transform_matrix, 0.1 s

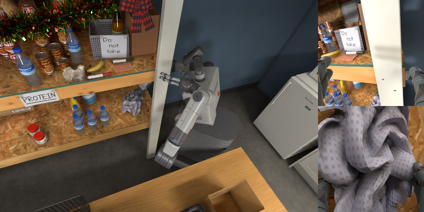R 614 109 725, 33 18 -93, 84 40 37, 126, tips 0 -75 146, 12 75 146, -12 75 146. L 289 278 1293, 90 -43 -7, -44 -87 -23, 126, tips 0 75 145, 12 -74 147, -12 -74 147. Camera 104 1048 1937, 19 -62 -76, -91 -39 10
right matrix: -0.442 0.835 0.327 0.614 0.897 0.405 0.178 0.109 0.016 0.372 -0.928 0.725; gripper: 0.126; thumb: 0.000 -0.075 0.146; index: 0.012 0.075 0.146; middle: -0.012 0.075 0.146
left matrix: -0.037 -0.435 0.899 0.289 -0.237 -0.871 -0.431 0.278 0.971 -0.229 -0.071 1.293; gripper: 0.126; thumb: 0.000 0.075 0.145; index: 0.012 -0.074 0.147; middle: -0.012 -0.074 0.147

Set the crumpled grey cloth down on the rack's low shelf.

right matrix: -0.321 0.887 0.332 0.653 0.947 0.295 0.126 0.088 0.014 0.354 -0.935 0.720; gripper: 0.117; index: 0.012 0.073 0.147; middle: -0.012 0.067 0.149
left matrix: -0.036 -0.436 0.899 0.290 -0.238 -0.870 -0.431 0.278 0.971 -0.230 -0.073 1.293
